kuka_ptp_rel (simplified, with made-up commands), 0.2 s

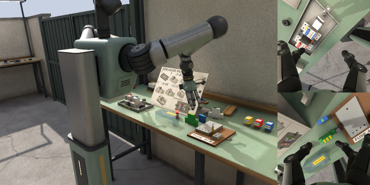R joints 116 37 -127 120 -66 1 -63, 472 -220 128, 9 -9 -99, -63 -77 1, 65, tips 0 -42 145, 23 102 129, 0 40 147, -23 102 129. L joints 122 52 -127 133 -70 7 -163, 397 254 158, 1 0 -100, -86 -51 -1, 104, tips 0 61 145, 23 -99 133, 0 -60 146, -23 -102 129. Torso joints 799. Base. Camera -603 -926 603, 65 70 -29, 72 -69 -6

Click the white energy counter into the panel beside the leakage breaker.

R: PTP_REL {A1 -1.44, A2 2.21, A3 0.83, A4 -5.59, A5 0.29, A6 1.72, A7 -14.91}
R: GRIP(65.1)
L: PTP_REL {A1 0.07, A2 -0.04, A3 0.06, A4 0.06, A5 -0.04, A6 0.07, A7 0.10}
